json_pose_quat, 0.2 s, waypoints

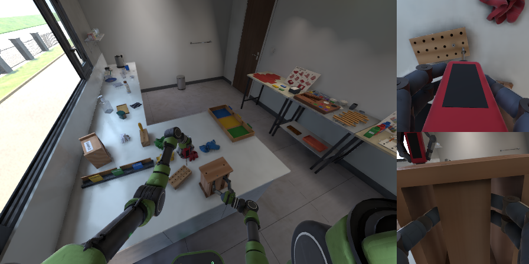R 512 -182 1003, 95 33 0, 33 -95 0, 53, tips 0 -33 143, 12 37 147, -12 37 147. L 691 19 1079, 0 2 -100, 43 -90 -2, 35, tips 0 27 144, 12 -26 146, -12 -24 146. Base. Head -6 43. Camera 117 -9 1826, 72 -7 -69, -10 -99 0
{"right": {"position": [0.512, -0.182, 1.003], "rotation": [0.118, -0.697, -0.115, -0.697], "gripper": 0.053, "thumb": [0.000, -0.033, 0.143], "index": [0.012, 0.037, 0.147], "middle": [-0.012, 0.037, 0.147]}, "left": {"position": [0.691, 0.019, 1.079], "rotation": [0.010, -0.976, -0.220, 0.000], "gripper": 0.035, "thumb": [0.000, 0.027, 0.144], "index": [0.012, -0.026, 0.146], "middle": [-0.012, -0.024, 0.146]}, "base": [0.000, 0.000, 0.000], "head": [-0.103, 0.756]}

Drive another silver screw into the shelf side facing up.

{"right": {"gripper": 0.038, "thumb": [0.000, 0.004, 0.128], "index": [0.012, 0.005, 0.138], "middle": [-0.012, 0.005, 0.138]}, "left": {"position": [0.671, 0.004, 1.145], "rotation": [0.012, -0.976, -0.220, 0.002], "gripper": 0.020, "thumb": [0.000, -0.009, 0.127], "index": [0.012, 0.003, 0.135], "middle": [-0.012, 0.004, 0.135]}}
